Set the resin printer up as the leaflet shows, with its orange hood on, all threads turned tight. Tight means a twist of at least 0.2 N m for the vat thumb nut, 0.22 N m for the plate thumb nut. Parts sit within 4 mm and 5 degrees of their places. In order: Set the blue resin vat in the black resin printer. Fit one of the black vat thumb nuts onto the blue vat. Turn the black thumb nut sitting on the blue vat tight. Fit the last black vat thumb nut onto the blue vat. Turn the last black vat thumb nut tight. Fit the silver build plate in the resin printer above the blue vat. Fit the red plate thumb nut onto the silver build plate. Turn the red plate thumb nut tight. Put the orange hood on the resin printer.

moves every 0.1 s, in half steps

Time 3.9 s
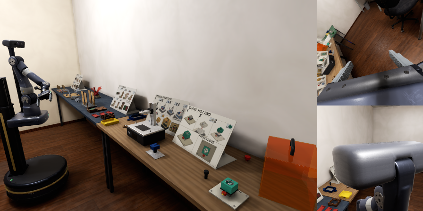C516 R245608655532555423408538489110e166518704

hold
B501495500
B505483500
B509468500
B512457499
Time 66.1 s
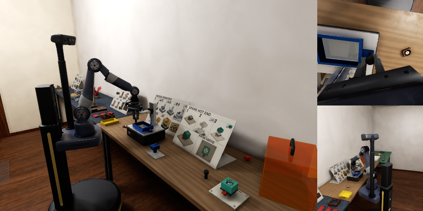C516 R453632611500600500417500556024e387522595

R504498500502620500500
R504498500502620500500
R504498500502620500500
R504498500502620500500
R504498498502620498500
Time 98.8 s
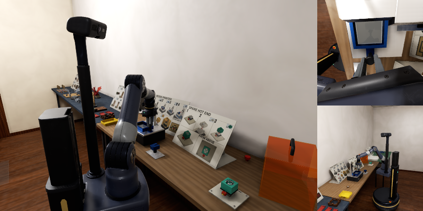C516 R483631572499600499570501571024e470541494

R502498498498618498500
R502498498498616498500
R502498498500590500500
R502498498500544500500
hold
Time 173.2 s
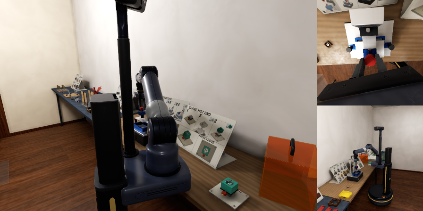C516 R467605591501600500571499430032e488531510

R500498498500616500500
R500498498500616500500
R500498498500616500500
R500498498500616498500
R500498500500616498500
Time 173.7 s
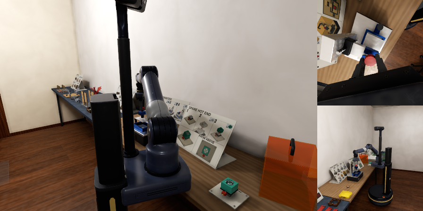C516 R467605591501600500469500405032e488531510

R500498500500616500500
R500498500502614500500
R500498500502616500500
R500498502502616500500
R500498502502614500500
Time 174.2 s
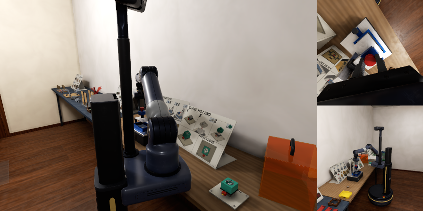C516 R467605590501600499401500484032e487531510

R502498502502616498500
R502498502502614498500
R502498502502616498500
R502498502502616498500
R504498500502614498500
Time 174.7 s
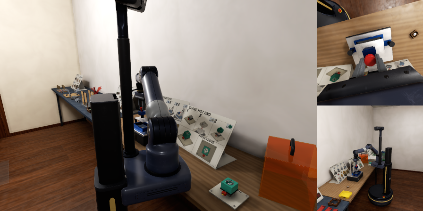C516 R467605591500600499441500581032e488531510

R504498500500618498500
R504498500500616498500
R504498500500610498500
R504498498500602498500
R504498498500580498500
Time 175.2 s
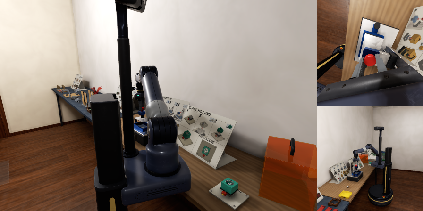C516 R467605591500600500541500591032e487531510

R504498498500552498500
R502498498500528500500
hold
hold
R502498498500504500515
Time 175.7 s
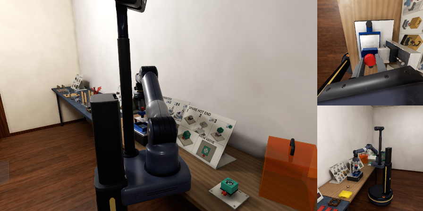C516 R467605591501600500561500579032e487531510

hold
hold
hold
hold
hold
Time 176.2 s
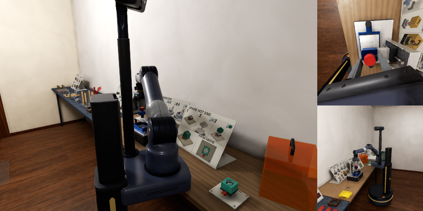C516 R467605591501600499562500578047e487531510

R502470498
R504440498
R514422497500498500500
R528422494502494500500
R550434477508490501500
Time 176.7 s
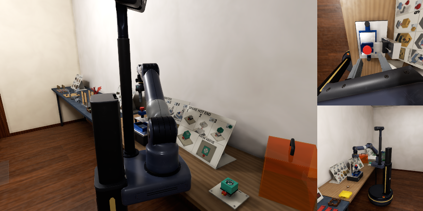C516 R472588590501600501560499580047e489527507

R567450460514488501500
R571462453524486502500
R567476456530486500500
R563482458532486500500
R565484454530484498503
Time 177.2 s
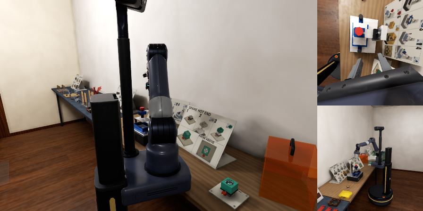C516 R490580579498597526548478585047e500503484

R574486447524484494500
R580488439517482491500
R584490435507480488500
R587490431499480484503
R587492431495480484500
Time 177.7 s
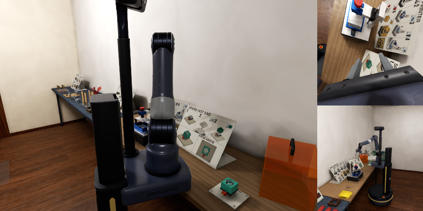C516 R513577562502594535529466589053e506493463

R587494429495478484500
R587494429495478484500
R589496428493478482504
R589498428493476482500
R587498429493476484500
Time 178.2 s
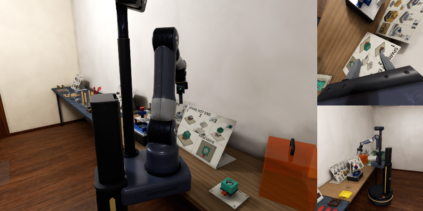C516 R537576543509594532503467594057e509490449

R587498429491478483500
R587498429491476483503
R589500428489476483500
R589500428489476483500
R587502429489476483500
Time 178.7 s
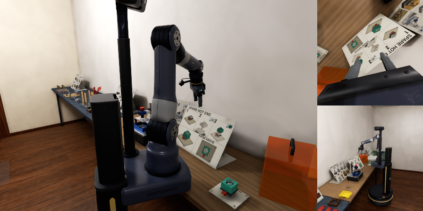C516 R561576523516595527476477594060e509489441

R587502429489476483500
R587504429487476483500
R589504430487478485500
R589504430487478485500
R587504429485478485500
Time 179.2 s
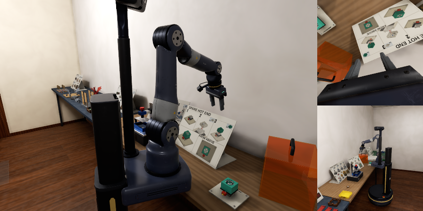C516 R585578504524595522453492588060e511489440

R587506427485478487500
R589508428485478489500
R587508429485478489500
R589510428485478489500
R587510429487480489500
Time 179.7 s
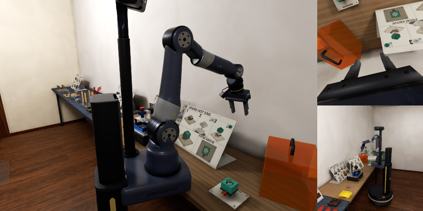C516 R609580485530594515435508576060e520491442

R589512430485482491500
R585514429480484493500
R583516427476484494500
R581516429470486500500
R579518431466490504500
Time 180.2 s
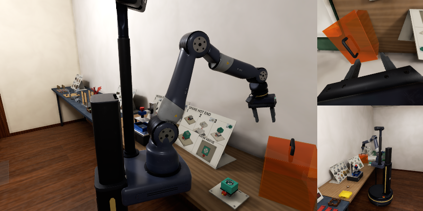C516 R632584465531595499425525561060e536495444

R577524431466492504500
R575528433470492504500
R562528446480494503500
R547528461488498501500
R532526472
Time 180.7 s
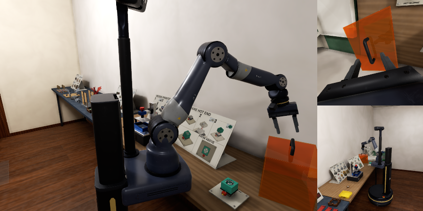C516 R649592451528594482421534551060e554504445

R521522481
R511512491
hold
hold
hold
hold
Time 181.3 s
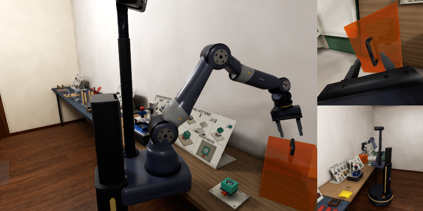C516 R651595449529594481421534551060e557506444

hold
R496498500
hold
R496498500
hold
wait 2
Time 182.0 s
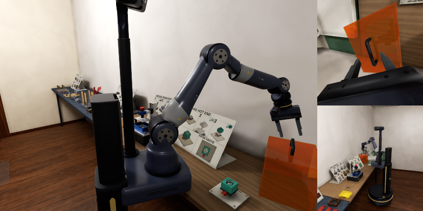C516 R650595449529594481421534551060e557506445

R506518498
R514538499
R516544497
R512538495
R510534493
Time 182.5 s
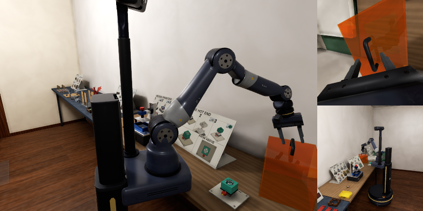C516 R654605449528594481421534551060e562510445

R507526492
R502512496
hold
hold
R498498498500498500460
R498498498500498500460
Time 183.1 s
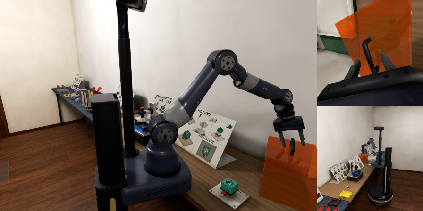C516 R655607448529594482421534550058e564512445

R498498498500500500460
R498498500500500500460
R498500500500500500460
hold
hold
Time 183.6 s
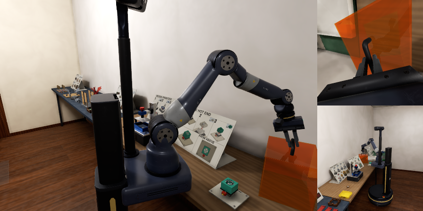C516 R655607448529594482420534550014e564512445

hold
hold
hold
R498466500
R496432500500496500500
R490400505500492498500
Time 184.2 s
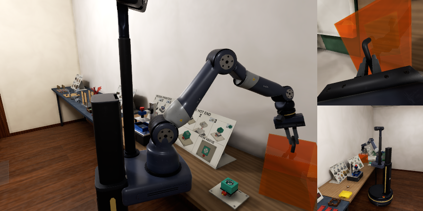C516 R655602448528594482420533549014e562510445

R479384511502488500500
R471384518502484502500
R467390522502482500500
R460394523500480500500
R456394525500480500500
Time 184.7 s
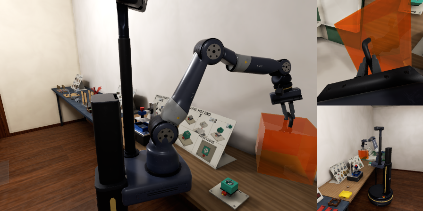C516 R648576453528595487413531538014e548500443

R452400527502480502500
R450402531502478502500
R446404531502478500500
R442406534502478500500
R440410534500480500500
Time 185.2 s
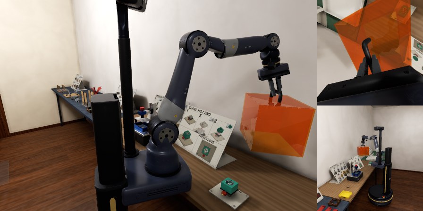C516 R633548462528596494406529517014e534494443

R438412536500480500500
R433416540502480500500
R429420542502482500500
R423426543502482500500
R423436541502486500500
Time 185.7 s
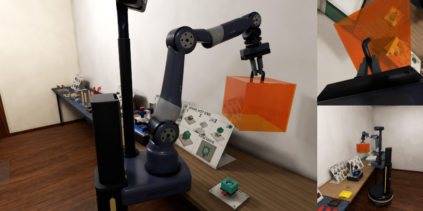C516 R614526473528596499404528500014e522491442

R431450538502490498500
R444462532
R469478516
R490490503
R500496498500500500500
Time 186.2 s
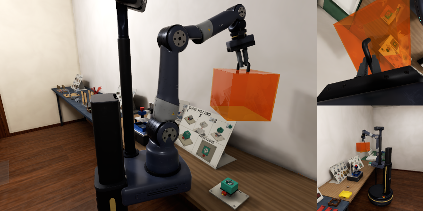C516 R603519480528596501404528496014e515490440

hold
hold
B497503500
B493509500
B488516500
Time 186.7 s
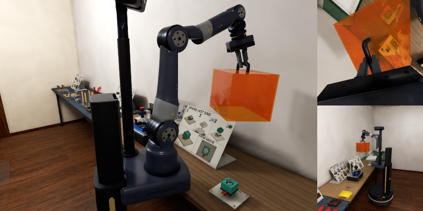C516 R601519481528596501404528496014e514490442

B483523500
B478528500
B473533500
B469539499
B466543499
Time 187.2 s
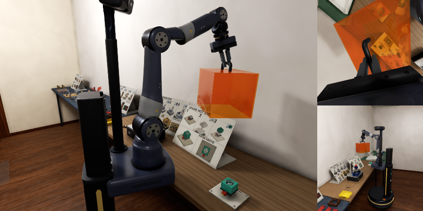C516 R584519492528596501404528496014e496490453

B464547500
B461550500
B459553499
B458554499
B456556500
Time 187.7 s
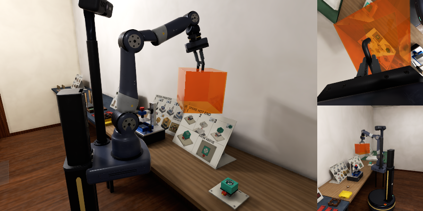C516 R555519512528596501404528496014e467490473

B457554500
B457554500
B460551500
B461550499
B464547499
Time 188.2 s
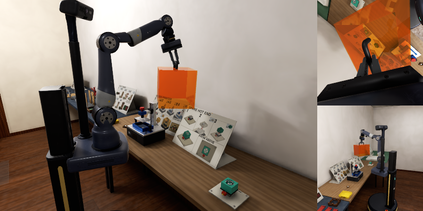C516 R524519534528596501404528496014e436490494

B467543500
B470538500
B474533500
B478527500
B483522500
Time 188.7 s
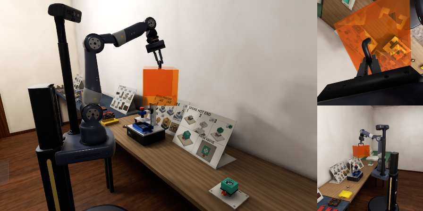C516 R503519548528596501404528496014e415490509

B488515500
B493509500
hold
hold
hold
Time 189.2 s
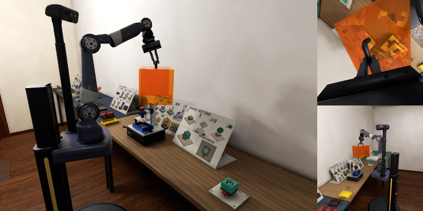C516 R498519551528596501404528496014e411490512

hold
hold
hold
R482500525500490500500
R468508554500482500500
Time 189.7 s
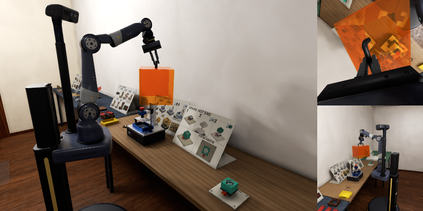C516 R497520553528596502404528493014e410490512

R459512572502474500500
R457512571504468498500
R457512569502466498500
R462510566502468498500
R464510566502468498500
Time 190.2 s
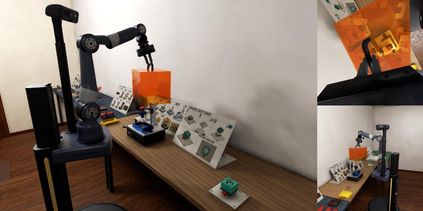C516 R486525574528595512411530466014e408489513

R462510566502468496500
R457512569502470496500
R457512573502472496500
R462510564500478496500
R471506546500488498500
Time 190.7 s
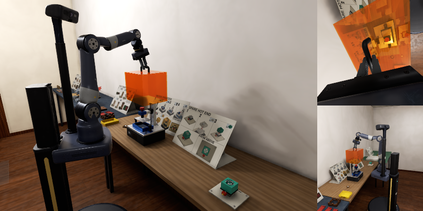C516 R476530593527594520425534444014e408490516

R485500521
R496494504502498500500
hold
hold
hold
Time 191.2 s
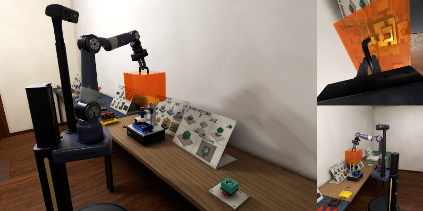C516 R474531597526594521426534442014e408490517

hold
R498494494
R500494494
R500492494
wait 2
R496518498500502500500
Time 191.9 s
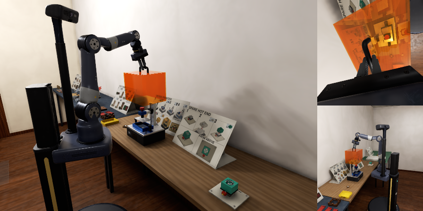C516 R474531596526594521426534442014e408490517

R496542498
R496554498498500502500
R496554496496500504500
R498560496
R498564498
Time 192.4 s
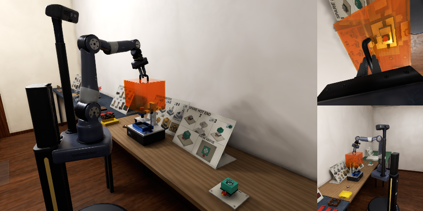C516 R474547597525595519425532442014e408490517

R498566496
R496568496
R498566496
R498560498
R498558496
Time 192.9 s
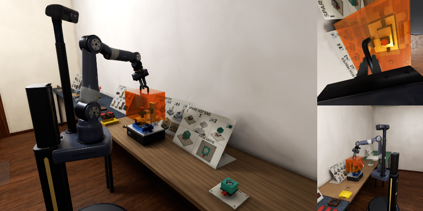C516 R474567597525595519425532442014e410490519

R498552496
R498544496
R498536496
R496518496
hold
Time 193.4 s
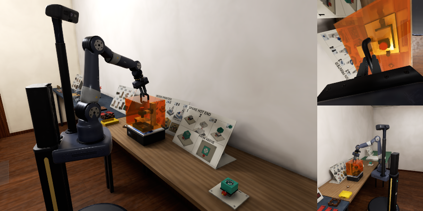C516 R474580597525595519425532442014e412491522

R498494498
hold
hold
R498502494
R498510494
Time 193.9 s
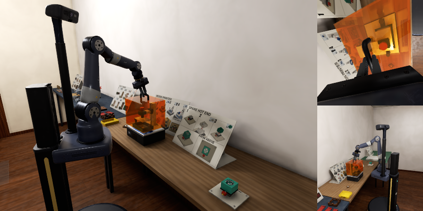C516 R474581597525595519425532442014e412491522

R498514496
R498512498
R498512496
R498508496
R500504496
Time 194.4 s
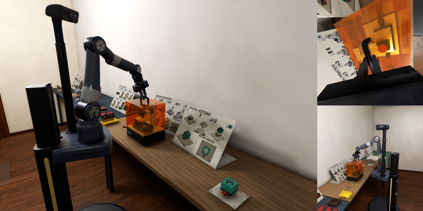C516 R474586596525595519425532442014e414492524

R498500496
R498498496
hold
hold
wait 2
R500500498500500500531
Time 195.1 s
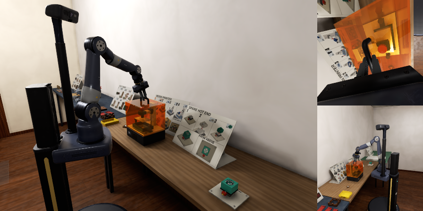C516 R474587596525595520425532442014e414492524

hold
hold
hold
hold
hold
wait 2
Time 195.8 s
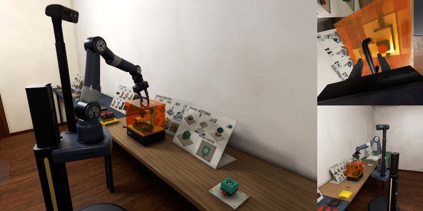C516 R474587596525595520425532442045e414492525

R492474493
R487450487
R481438483
R479436481500500500522
R470434468
